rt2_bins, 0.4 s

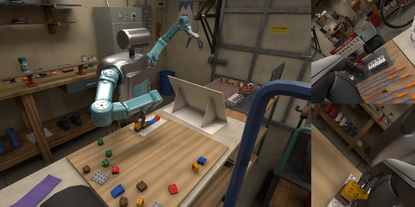R 262 -233 65, -1 1 -100, -97 23 1, 25, tips 14 27 124, 24 68 125, 6 68 125. L 347 478 407, 0 0 -100, -100 0 0, 96, tips 15 12 123, 21 -106 124, 4 -106 125. Base. Camera 760 -1003 657, -40 80 -45, 89 46 1

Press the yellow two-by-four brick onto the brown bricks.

0 130 126 127 128 128 128 227 128 128 128 128 128 128 128 128 128 128 128 128 128 128 128 0 128 128 128 128 128 128 128 128 128 128 128 128
